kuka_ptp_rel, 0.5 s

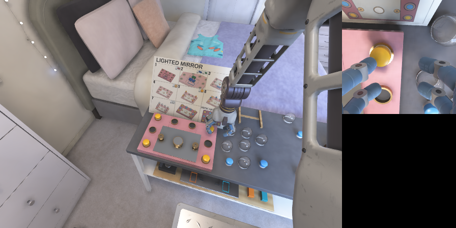R joints -14 42 120 1 18 99, 700 117 75, 1 1 -100, 6 -100 -1, 52, tips 19 -35 148, 18 32 146, -18 32 146, -18 -32 147. Torso joints 485. Base. Camera 247 211 672, 62 18 -76, 28 -96 0

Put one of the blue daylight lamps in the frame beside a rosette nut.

PTP_REL {A1 3.52, A2 -5.65, A3 17.75, A4 -1.18, A5 -12.04, A6 21.84}
GRIP(50.5)
SET_thumb({thumb_x -0.3, thumb_y 4.6, thumb_z -1.1})
